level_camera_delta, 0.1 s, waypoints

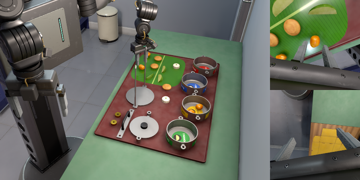R -243 506 510, 0 100 0, 100 0 2, 110. L 40 814 1205, 0 100 0, -84 0 -53, 40. Base. Camera 867, 0 64 77, 100 -1 0

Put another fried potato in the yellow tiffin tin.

R499501499500500500500 L503527498500500500496 B500500500
